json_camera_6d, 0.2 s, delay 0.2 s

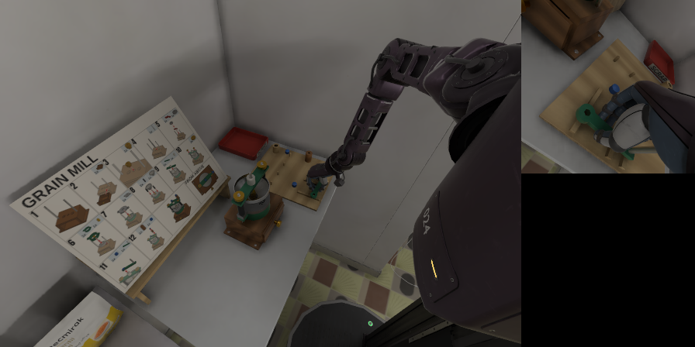R 198 52 898, 13 70 70, -87 -26 43, 11, tips 13 26 104, 20 50 105, 5 49 105, -8 34 52, -17 33 48. Base. Camera 742, -4 -67 -74
{"arm": {"position": [0.198, 0.052, 0.898], "rotation": [-0.483, 0.664, -0.572, -0.866, -0.262, 0.427], "gripper": 0.011, "thumb": [0.013, 0.026, 0.104], "index": [0.020, 0.050, 0.105], "middle": [0.005, 0.049, 0.105], "ring": [-0.008, 0.034, 0.052], "little": [-0.017, 0.033, 0.048]}, "base": [0.000, 0.000, 0.000]}

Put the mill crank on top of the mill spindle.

{"arm": {"position": [0.160, 0.004, 0.831], "rotation": [-0.520, 0.654, -0.550, -0.843, -0.287, 0.455], "gripper": 0.000, "thumb": [0.015, 0.042, 0.098], "index": [0.019, 0.041, 0.102], "middle": [0.004, 0.040, 0.101], "ring": [-0.008, 0.034, 0.050], "little": [-0.017, 0.033, 0.046]}, "base": [0.000, 0.000, 0.000]}
